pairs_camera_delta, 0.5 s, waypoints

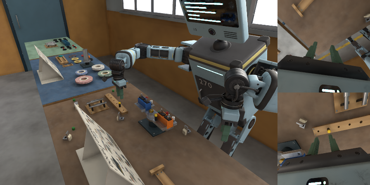R -119 21 1229, 4 88 48, -52 -39 76, 33. L 313 150 707, 2 89 46, 33 -44 84, 44. Base. Camera 701, -3 -88 -47

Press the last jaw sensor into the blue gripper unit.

R: position x=-15 y=+22 z=+32 rotation rx=-0.1 ry=-0.2 rz=+0.3 | L: position x=+0 y=-1 z=+0 rotation rx=+0.1 ry=+0.4 rz=+0.2 | base forward=+0 left=+0 turn_left=+0.0
